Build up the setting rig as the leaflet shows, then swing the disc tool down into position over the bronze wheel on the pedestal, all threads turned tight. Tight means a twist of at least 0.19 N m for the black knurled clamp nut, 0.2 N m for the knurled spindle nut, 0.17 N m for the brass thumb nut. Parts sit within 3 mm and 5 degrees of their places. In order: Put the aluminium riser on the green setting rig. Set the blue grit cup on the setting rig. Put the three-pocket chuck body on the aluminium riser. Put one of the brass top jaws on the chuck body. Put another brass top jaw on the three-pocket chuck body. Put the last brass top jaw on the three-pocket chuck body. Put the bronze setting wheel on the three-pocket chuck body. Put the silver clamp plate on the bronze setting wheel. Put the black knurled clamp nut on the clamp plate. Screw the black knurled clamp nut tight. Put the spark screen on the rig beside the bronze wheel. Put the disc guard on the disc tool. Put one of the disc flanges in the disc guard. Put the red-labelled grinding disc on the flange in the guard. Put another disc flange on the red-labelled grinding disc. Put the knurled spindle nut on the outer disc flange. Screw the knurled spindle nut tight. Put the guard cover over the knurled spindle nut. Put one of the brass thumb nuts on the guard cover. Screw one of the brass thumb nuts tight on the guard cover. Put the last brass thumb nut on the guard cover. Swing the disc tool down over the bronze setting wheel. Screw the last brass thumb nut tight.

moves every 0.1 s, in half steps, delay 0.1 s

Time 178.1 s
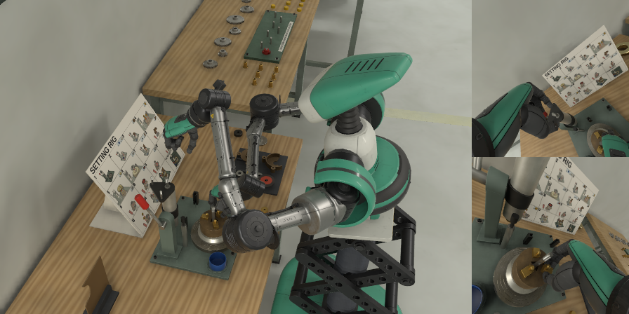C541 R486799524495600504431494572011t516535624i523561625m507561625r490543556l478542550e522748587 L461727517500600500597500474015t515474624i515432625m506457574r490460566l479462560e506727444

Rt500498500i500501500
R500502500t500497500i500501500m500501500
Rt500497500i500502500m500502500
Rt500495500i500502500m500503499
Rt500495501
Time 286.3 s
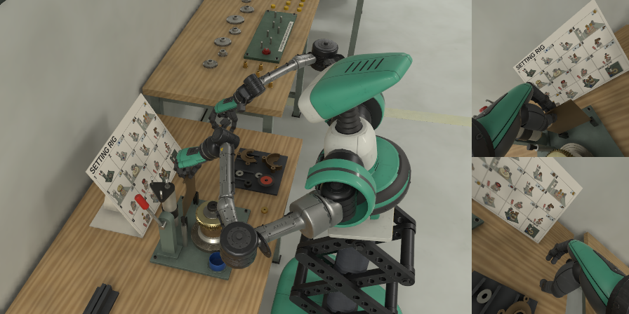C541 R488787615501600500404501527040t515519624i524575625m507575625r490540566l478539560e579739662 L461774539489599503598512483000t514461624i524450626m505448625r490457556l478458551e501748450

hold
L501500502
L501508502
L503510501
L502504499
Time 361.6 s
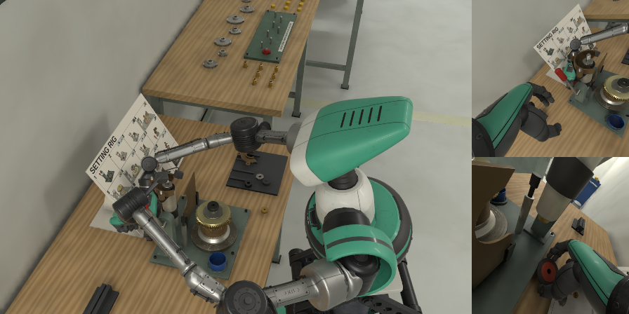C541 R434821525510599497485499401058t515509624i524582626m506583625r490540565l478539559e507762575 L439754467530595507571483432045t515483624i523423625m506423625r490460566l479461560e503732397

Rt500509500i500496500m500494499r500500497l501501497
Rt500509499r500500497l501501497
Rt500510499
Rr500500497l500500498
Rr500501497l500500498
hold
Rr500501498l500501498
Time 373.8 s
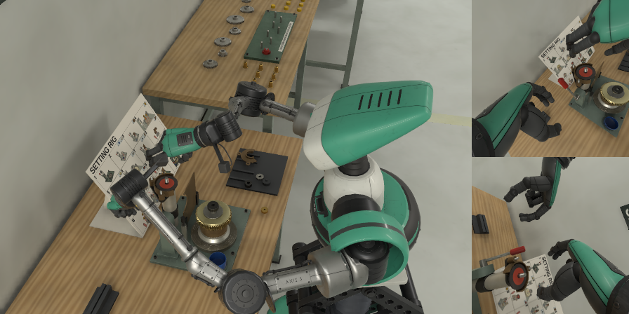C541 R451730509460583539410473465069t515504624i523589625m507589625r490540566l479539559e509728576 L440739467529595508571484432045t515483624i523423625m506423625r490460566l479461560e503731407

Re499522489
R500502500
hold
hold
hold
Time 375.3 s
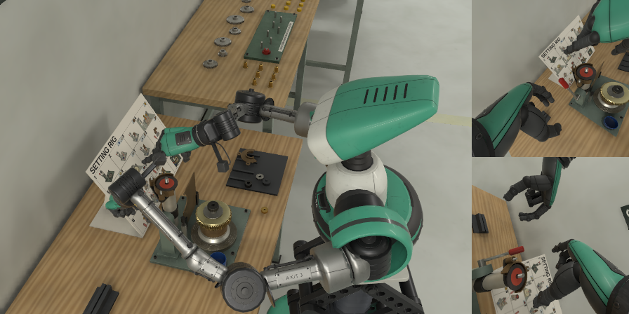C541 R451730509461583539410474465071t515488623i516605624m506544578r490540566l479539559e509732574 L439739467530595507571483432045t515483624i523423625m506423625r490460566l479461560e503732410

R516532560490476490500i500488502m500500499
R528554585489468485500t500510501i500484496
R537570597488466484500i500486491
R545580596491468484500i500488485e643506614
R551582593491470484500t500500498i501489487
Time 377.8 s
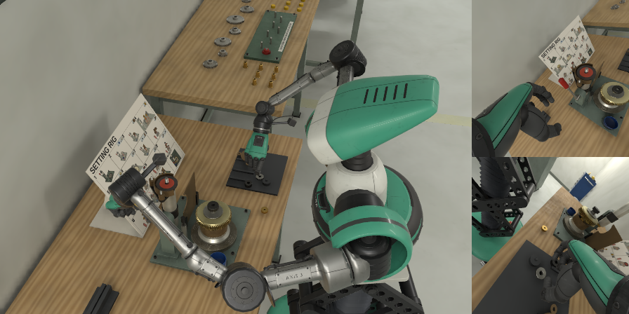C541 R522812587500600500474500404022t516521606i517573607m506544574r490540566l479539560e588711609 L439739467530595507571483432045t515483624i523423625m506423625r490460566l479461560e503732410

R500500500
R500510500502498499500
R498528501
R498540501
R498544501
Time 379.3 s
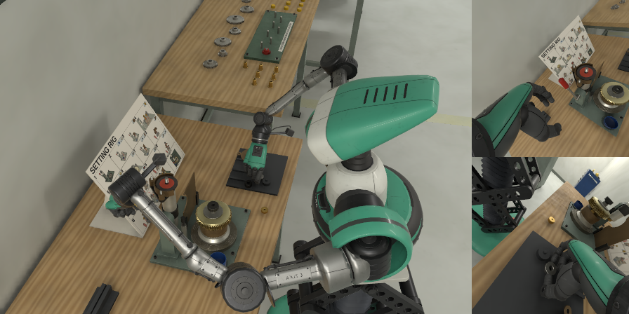C541 R522823587501600502475502403013t517527607i517567608m506544574r490540566l479539560e582716611 L439739467530595507571483432045t515483624i523423625m506423625r490460566l479461560e503732410

R500500500t500496499i500499498l500500499
Rt500499498i501496497m500500497r500500498l500500498
Rt500500498i501495497r500500497l501500497
Rt501504498i501495498m500500497r500500497
R500494500t501505499m500500497r500500497l501501497
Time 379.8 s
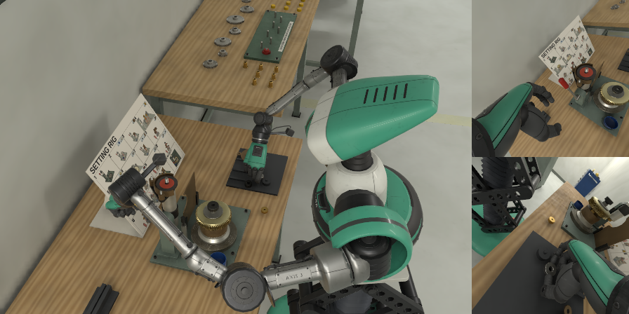C541 R522823587501600502475502403013t517526606i518565607m506544572r490540564l479539558e582716611 L439739467530595507571483432045t515483624i523423625m506423625r490460566l479461560e503732410

R500488500m500500497r500500497
R500478500i501495499m500500497r500500497l500500498
R499470498m500500497r500500497l500500498
R500472500
Rt499503498m500500497r500501497l500501498
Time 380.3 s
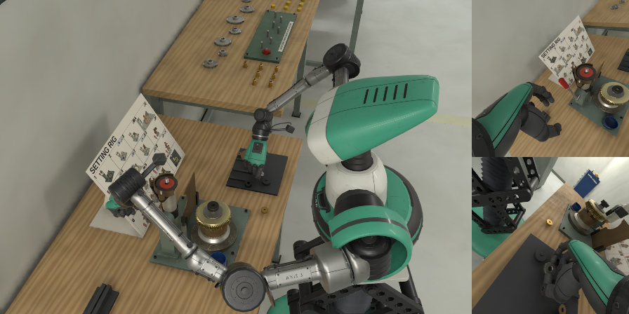C541 R521819587501600502475502403012t518527607i518565608m506544567r490540559l479540554e584715611 L439739467530595507571483432045t515483624i523423625m506423625r490460566l479461560e503732410

R500496500
Rm500500497l500501498
hold
R496494498t500503498m500501498r499501499l500501499
R483470482500506500500
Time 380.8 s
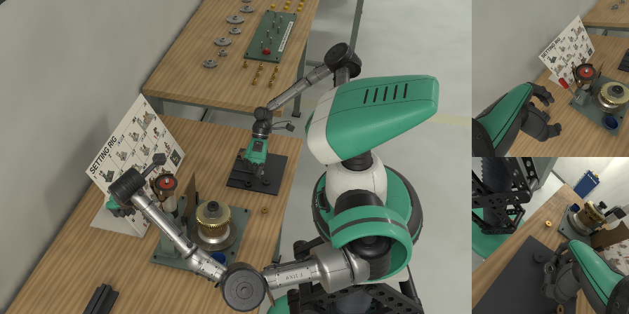C541 R521818587501600502475502403012t517527607i518565608m506544563r490541557l478541551e585714611 L439739467530595507571483432045t515483624i523423625m506423625r490460566l479461560e503732410

R466442464500512500500
R450424445500516500500r500502499
R442418434500516500500
R437418430500516500500
R434418429498516501500
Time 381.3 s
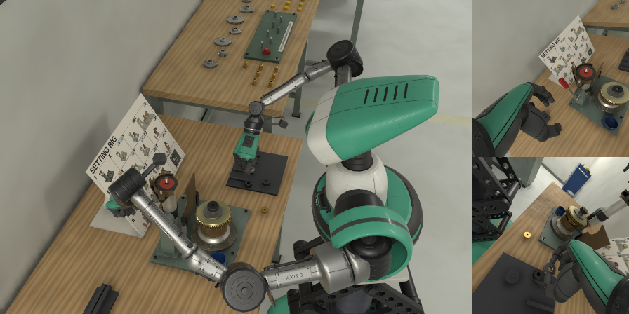C541 R510802576501600502464502407013t517527607i518565608m506545563r490543556l478542551e586711610 L439739467530595507571483432045t515483624i523423625m506423625r490460566l479461560e503732410

R433418427498516501500
R433420427498516501500
R433420427501516502500
R433420427501516502500
R433422427498516501500
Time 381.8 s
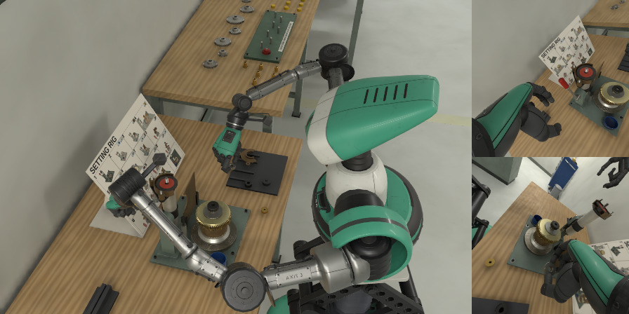C541 R491780556501600502451502413013t517527607i518565608m506545563r490543556l478542551e575717612 L439739467529595507571483432045t515483624i523423625m506423625r490460566l479461560e503732410

R432422428498516501500
R431422427498516501500
R430422425498518501500
R430424425500518500500e380550463
R430426425501516502500
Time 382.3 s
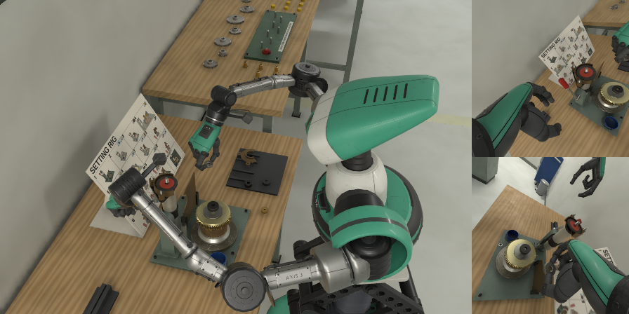C541 R475762539501600501440501420012t517527607i518565608m506545563r490543556l478542551e555731610 L439739467529595507571483432045t515483624i523423625m506423625r490460566l479461560e503732410

R430426425501516502500
R430430422499516503500 L500500500
R430434422499518503500
R432444426501518502500
R441468437500516500500
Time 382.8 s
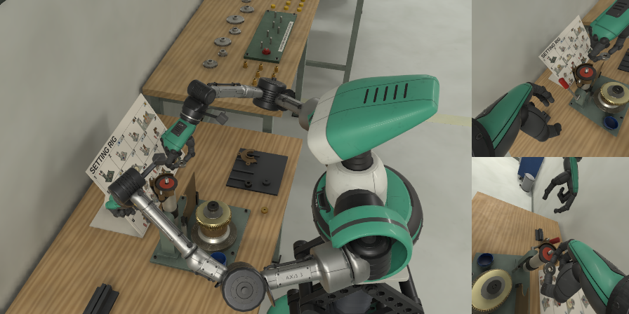C541 R455744517500600501428501431012t517527607i518565608m506545563r490543556l478542551e521734590 L439739467530595507571483432045t515483624i523423625m506423625r490460566l479461560e503732410

R453490451500512500500
R473502472499508503500
hold
hold
hold
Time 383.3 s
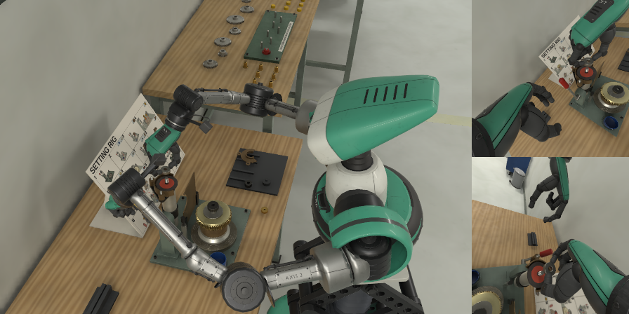C541 R449742510500600501424501435012t517527607i518565608m506545563r490543556l478542551e515733583 L439739467530595507571483432045t515483624i523423625m506423625r490460566l479461560e503732410

hold
R498516501
R498532501
R499532503
R501520502
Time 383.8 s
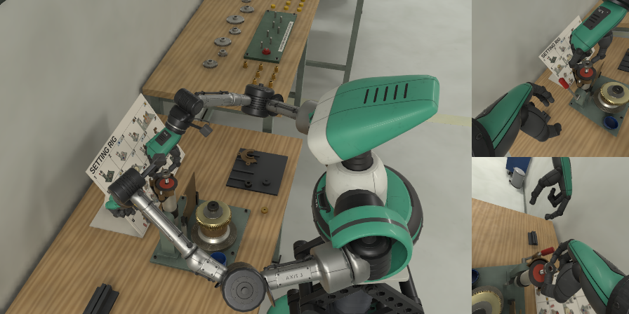C541 R449746511499600501424500435012t517527607i518565608m506545563r490543556l478542551e516734584 L439739467530595507571483432045t515483624i523423625m506423625r490460566l479461560e503732410

hold
hold
hold
R500502500499500498500
R500506500
R499510498
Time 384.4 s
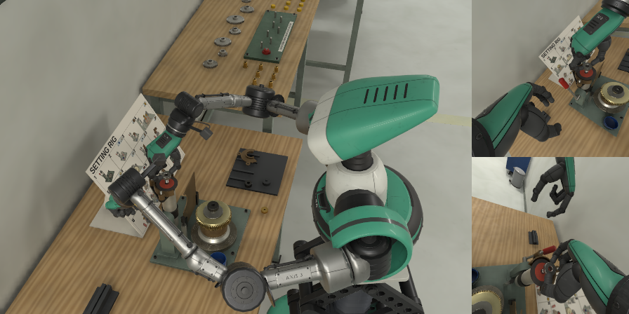C541 R449748511500600501424500435012t517527607i518565608m506545563r490543556l478542551e517735585 L439739467530595507571483432045t515483624i523423625m506423625r490460566l479461560e503732410

R500512500
hold
hold
hold
hold
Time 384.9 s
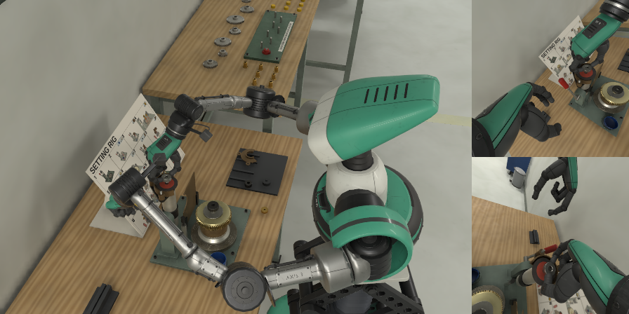C541 R449750511500600501424501435013t518527607i518565608m506545563r490543556l478542551e517736585 L439739467530595507571483432045t515483624i523423625m506423625r490460566l479461560e503732410

hold
R499514498
R501524497
R501522497
hold
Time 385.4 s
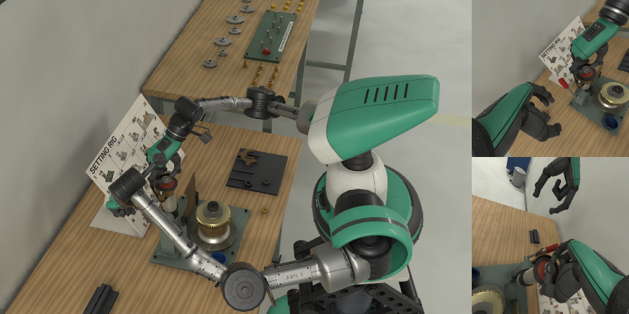C541 R449753511500600501424501435012t517527607i518565608m506545563r490543556l478542551e517737585 L439739467529595507571483432045t515483624i523423625m506423625r490460566l479461560e503732410

hold
hold
Rt500501499i500497498
Rt501500500i500499500
Rt500499500i500501500
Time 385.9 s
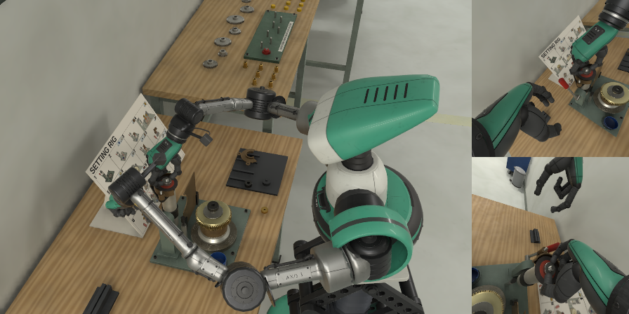C541 R449754511500600501424501435013t517527607i518565608m506545563r490543556l478542551e518738585 L439739467530595507571483432045t515483624i523423625m506423625r490460566l479461560e503732410

R500500500t499498500i500502500
Rt499497500i500503500
Ri500504500m500500501
Ri499504500m500499505r500499502l500500503
Rt500499499m500499506r500498506l500499504
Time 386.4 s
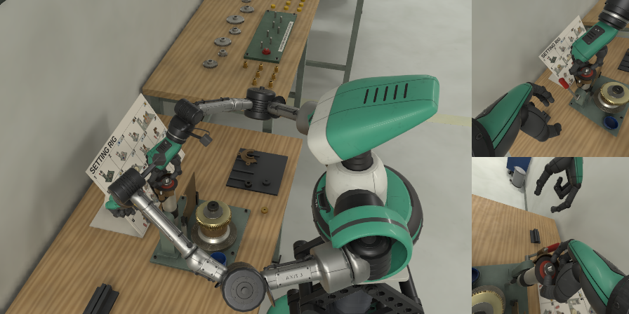C541 R449754511500600501424501435017t517524607i518568608m506545563r490543556l478542551e518738585 L439739467530595507571483432045t515483624i523423625m506423625r490460566l479461560e503732410

Rt500500499i499501499m500500506r500498504l501497504
Rm500500506r500498506l501498505
Rm500500505r500499505l500500503
Rm500500504l500500503
R500494500r500500502
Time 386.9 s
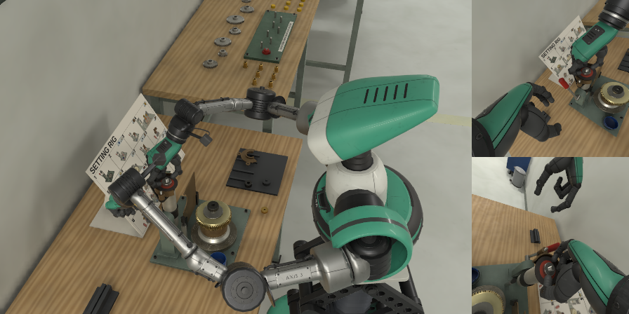C541 R449754511500600501424501435018t517523606i517570608m506544572r490540563l478539558e518738585 L439739467530595507571483432045t515483624i523423625m506423625r490460566l479461560e503732410

R500486500r500500501
R500476500r500500501l501500501
R500468500
R500470500
hold
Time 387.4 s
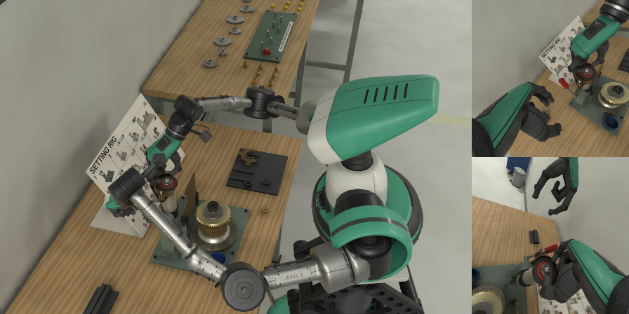C541 R449749511500600501424500435018t517523606i517570607m506544574r490540566l479539560e516736584 L439739467530595507571483432045t515483624i523423625m506423625r490460566l479461560e503732410

hold
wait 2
R502498499t500498504i500504506m500500504
Rt501489513i501515515m499505522
Rt502477518i504527517m498528544
Rt498469512i504526510m499551544
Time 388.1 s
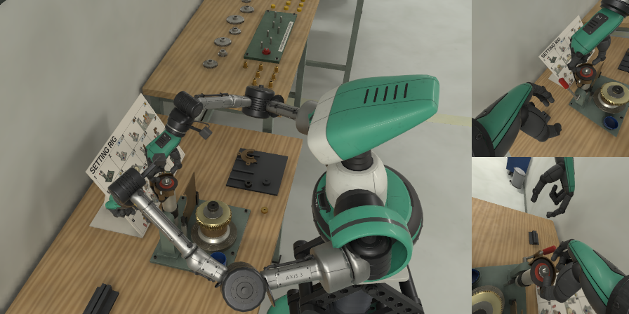C541 R449748511500600501424501435025t517520612i517576615m506544581r490540566l479539560e516736584 L439739467530595507571483432045t515483624i523423625m506423625r490460566l479461560e503732410

Rt498476504i506518502m500552527
Rt497488499i504508499m503537507
Rt499496499m502517500
hold
R500496504t500503501i500496501m500497500
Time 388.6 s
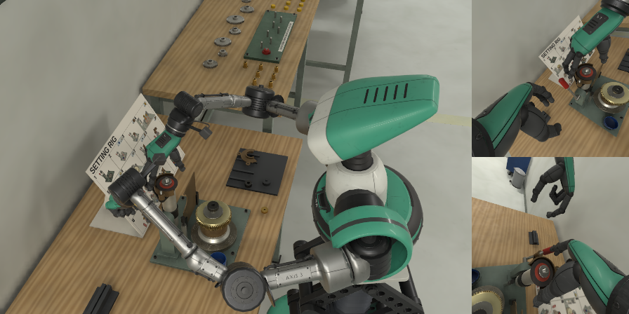C541 R449748511500600501424501435096t515489623i523605625m506604625r490540566l479539560e516736584 L439739467530595507571483432045t515483624i523423625m506423625r490460566l479461560e503732410

R505478525502502499500t500509501i500490501m500490500
R513462555502506499500t500512501i500486501m500488500e521478529
R529472592500508500500t500512500i500488500m500488500e551484558
R547500616500508500500t499510500i500489500m500488500e585496581
R565526622500508500500t499511500i500489500m500488500
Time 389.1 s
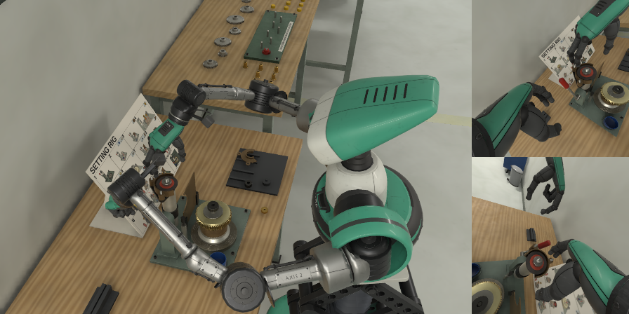C541 R451743521500600501422501438076t516501625i523591626m506593625r490540566l479539560e521733590 L439739467530595508571483432045t515483624i523423625m506423625r490460566l479461560e503732410

R575540616502508499500t500513500i500489500m500488500
R582550608501506497500t500511500i500489500m500489500
R588556597501506497500t500509500i500495500m500495500
R593564590t500502500i500496500m500496500
R595570582502506499500t500503500
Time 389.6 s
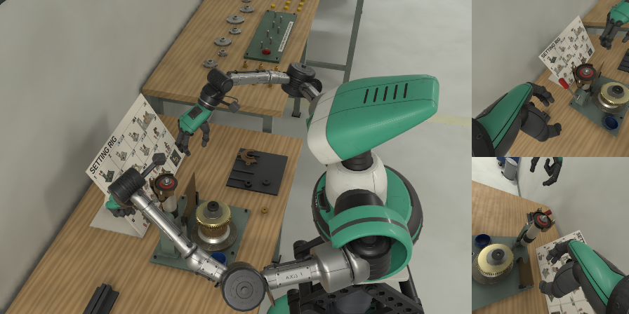C541 R470753549500600501418501443043t515517625i523575626m506576625r490540566l479539560e554729610 L439739467530595508571483432045t515483624i523423625m506423625r490460566l479461560e503732410

R594576576t500502499i500497499m500497499e651412495
R594580568499506498500t500501500i500499500m500499500
R591588563t500501500
R587598556501504497500i500501500
R578608548501504497500
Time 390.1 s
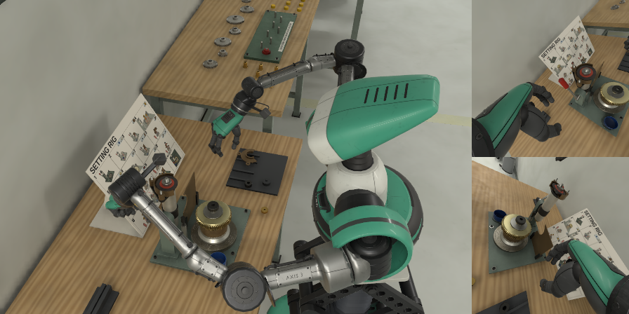C541 R494772568500600501415501447039t515519624i523573625m506573625r490540566l479539560e591708608 L439739467530595508571483432045t515483624i523423625m506423625r490460566l479461560e503732410

R570614538500504500500
R555616528500504500500
R539612519
R522598510
R512580505
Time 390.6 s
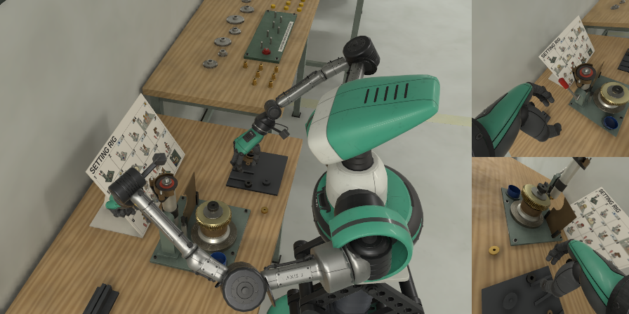C541 R510803577501600501414501450038t515520624i523574625m506573625r490540566l479539560e594706607 L439739467529595507571483432045t515483624i523423625m506423625r490460566l479461560e503732410

R505546501
R503516501
hold
R502498499
hold
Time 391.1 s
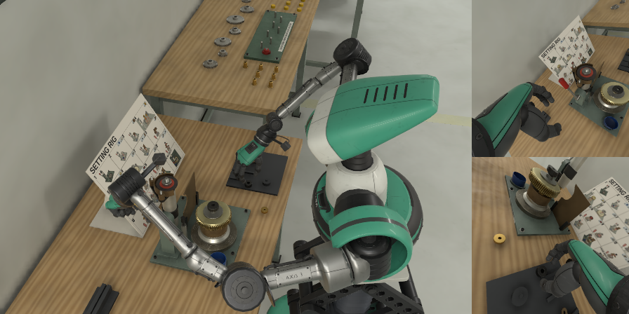C541 R512812578501600501414502449038t515520624i523574625m506573625r490540566l479539560e591708608 L439739467530595507571483432045t515483624i523423625m506423625r490460566l479461560e503732410

R499508498498502501500
R499524498
R499536498
R500534500
R499522498
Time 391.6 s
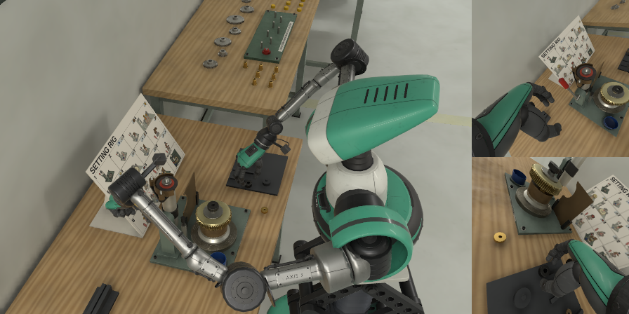C541 R511816578501600501413501450038t515520624i523574625m506573625r490540566l479539560e588710609 L439739467529595507571483432045t515483624i523423625m506423625r490460566l479461560e503732410

hold
R502502499
hold
Rt500506500i500495500m500494500
Rt500512500i500490500m500489500
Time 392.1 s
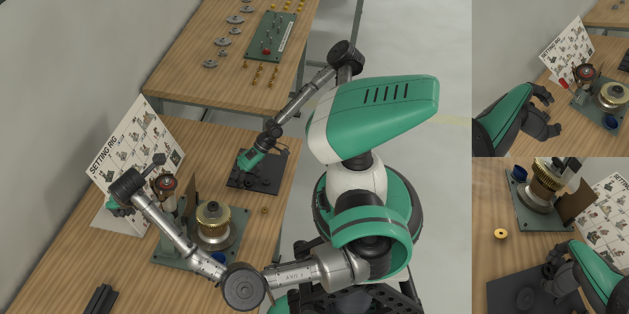C541 R512819577501600501413501450038t515520624i523574625m506573625r490540566l479539560e586711610 L439739467530595507571483432045t515483624i523423625m506423625r490460566l479461560e503732410

Ri500489500m500489500
Rt500503499i500499500m500498499
Rt501505498i500500499m500498498r500500498l500500498
Rt501510497i500498499m500496498r500500497
Rl501500497
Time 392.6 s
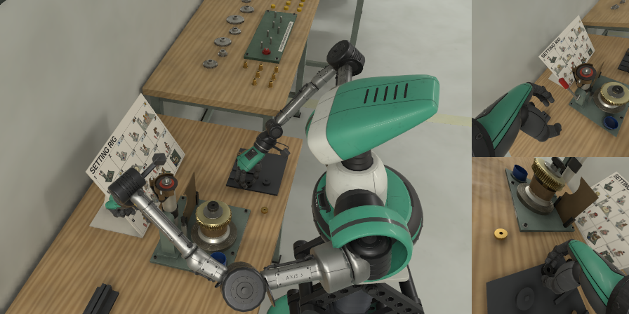C541 R512819577501600501413501450023t515528624i523566625m506566625r490540566l479539559e586711610 L439739467530595507571483432045t515483624i523423625m506423625r490460566l479461560e503732410

Rt500509498i499496499m500494498r500500497
R500494500t500509498i499495499m499493498r500500497l501501497
R500488500t500505499i499497499m499495498
R500478500t500506499r500500497l500500498
R500470500l500500498
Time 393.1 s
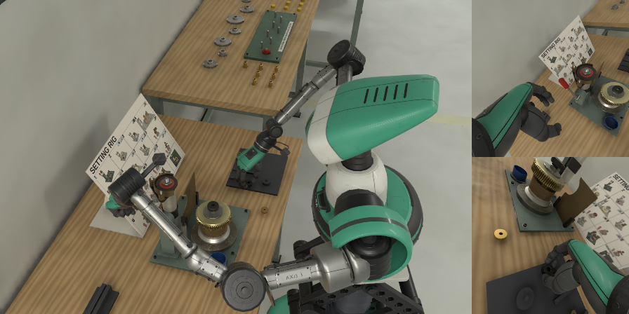C541 R511818577501600501413501450021t515529624i523565625m506565625r490540561l479540555e587710610 L439739467530595507571483432045t515483624i523423625m506423625r490460566l479461560e503732410

R500472500i500498500r500501497l500500498
hold
R500496500
Rr499501499l500501499
hold
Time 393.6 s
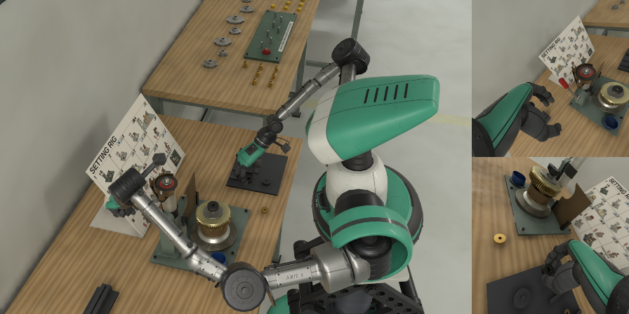C541 R511813577501600501413501450021t515529624i523565625m506565625r490541558l479540553e590708609 L439739467530595507571483432045t515483624i523423625m506423625r490460566l479461560e503732410

R501494497500498500500 L501498495
R498470480500488500500m501497499r500501499l500501499 L498492469498500508500
R493444460500476500500 L497490437496502518500
R486424439501466502500 L493500407495502524500
R482418428500462500500e505514501 L492514392493502525500
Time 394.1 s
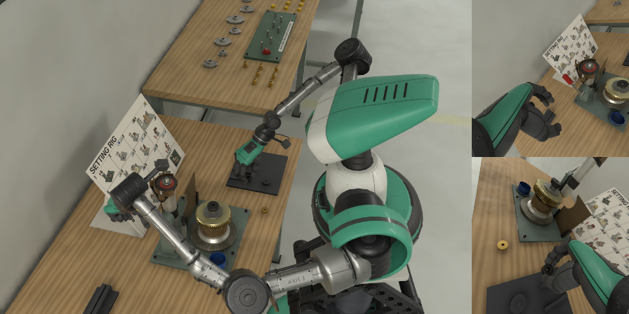C541 R510806572500600501419501441021t515529624i524565625m507566625r490542556l478542551e592708608 L438738459522597506572488432045t515483624i523423625m506423625r490460566l479461560e505732406

R473418424500462500500t499508498i500496499m499495499r500501500 L491524390493502525500
R464418424500464500500t500510497 L493530398494502522500
R457420425500466500500m500494498r500501499 L494532416495502519500
R454422427500466500500t500506498i499498499m500496498 L496530436496502516500
R449422430499468498500 L498520464
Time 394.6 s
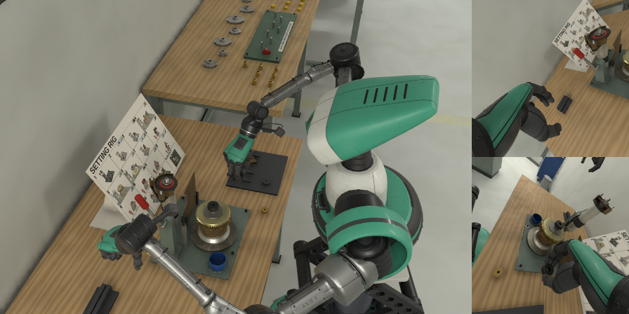C541 R502786553500600501442501419020t515530624i524565625m506566626r490543556l478542551e587713610 L436745434502600500572498431045t515483624i523423625m506423625r490460566l479461560e514740389

R445424432499468498500
R442424434500468500500m500496499
R437426434498468501500
R434426436498470501500
R430428438500470500500e369534460
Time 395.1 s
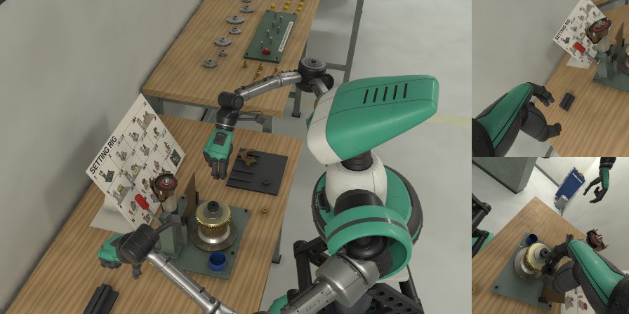C541 R487767536500600501467501406021t514529624i523565625m506566625r490543556l478542551e560727611 L436747431500600499572499431045t515483624i523423625m506423625r490460566l479461560e517742386

R426430439500470500500t501508498i500497499m500495498
R424432440500470500500t501509498i500496499
R422434443500470500500t501510498m500494498
R421436446501470502500
R420440449499470503500i499496499
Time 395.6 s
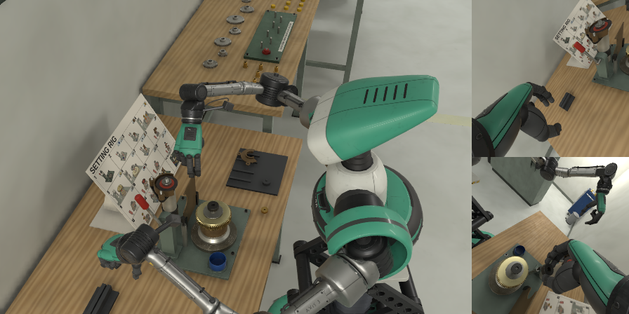C541 R466748520501600501496501400020t515530624i524565625m506565625r490543556l478542551e522731592 L436747431500600499572499431045t515483624i523423625m506423625r490460566l479461560e517742386

R422448452499470503500
R430458462500474500500
R442470471501478502500
R466484485501488502500
R486494496
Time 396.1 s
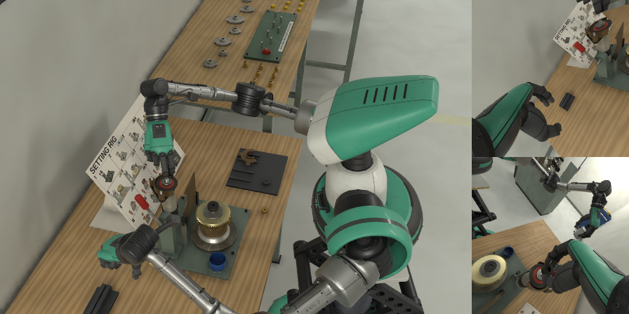C541 R450738511500600501516501401020t515530624i524565625m506565625r490543556l478542551e508725573 L436747431500600499572499431045t515483624i523423625m506423625r490460566l479461560e517742386

Rt501508498i499497499m500495498
Rt500506499m500496499
hold
R500510500i500497500
R498526501i500498500
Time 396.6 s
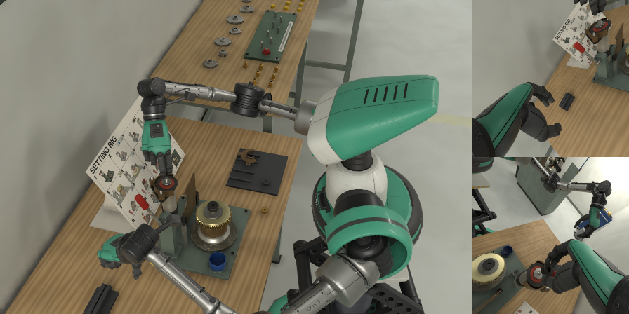C541 R449739511500600501517501401021t515529624i523565625m507565626r490543556l478542551e507724571 L436747431500600499572499431045t515483624i523423625m506423625r490460566l479461560e517742386

R498532501e506510510
R498526501
R500514500 L500498500
hold
hold
